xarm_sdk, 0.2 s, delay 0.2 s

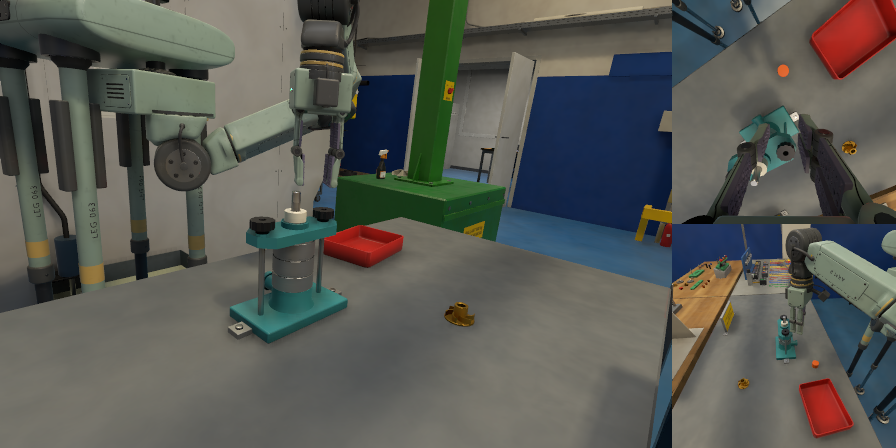R 600 -61 192, 0 0 -100, 72 70 0, 36. Base. Camera 899 -559 273, -44 86 -27, 88 47 7
arm.set_servo_cartesian([599.6, -61.4, 192.1, -179.9, 0.0, 134.1])
arm.set_gripper_position(255)
base.move(0.0, 0.0, 0.0)

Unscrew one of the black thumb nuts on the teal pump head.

arm.set_servo_cartesian([635.8, -94.9, 186.0, -180.3, 0.2, 130.9])
base.move(-0.1, 0.0, 0.0)
